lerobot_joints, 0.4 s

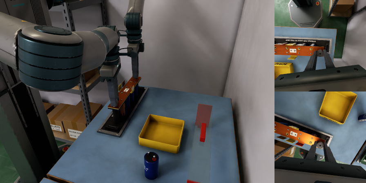R joints 82 24 -101 122 -104 82 94, 449 -49 122, 0 0 -100, 10 -99 0, 29. L joints 98 41 -122 125 79 -65 -92, 477 205 122, 0 0 -100, -8 100 0, 28. Torso joints 784. Base. Camera 699 -665 557, -21 83 -52, 97 22 -3
{"right_j1.pos": 81.9, "right_j2.pos": 23.8, "right_j3.pos": -100.7, "right_j4.pos": 122.0, "right_j5.pos": -104.0, "right_j6.pos": 82.3, "right_j7.pos": 93.9, "right_grip.pos": 22, "left_j1.pos": 98.2, "left_j2.pos": 41.4, "left_j3.pos": -121.8, "left_j4.pos": 124.8, "left_j5.pos": 79.5, "left_j6.pos": -64.9, "left_j7.pos": -91.6, "left_grip.pos": 22, "t1.pos": 783.6, "forward.pos": 0.0, "left.pos": 0.0, "turn_left.pos": 0.0}

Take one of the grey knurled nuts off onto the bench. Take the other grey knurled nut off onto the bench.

{"right_j1.pos": 85.9, "right_j2.pos": 23.1, "right_j3.pos": -105.8, "right_j4.pos": 122.3, "right_j5.pos": -103.0, "right_j6.pos": 77.5, "right_j7.pos": 33.3, "right_grip.pos": 0, "left_j1.pos": 94.5, "left_j2.pos": 42.8, "left_j3.pos": -117.2, "left_j4.pos": 125.0, "left_j5.pos": 77.8, "left_j6.pos": -68.5, "left_j7.pos": -30.2, "left_grip.pos": 0, "t1.pos": 786.3, "forward.pos": -0.1, "left.pos": 0.0, "turn_left.pos": 0.0}
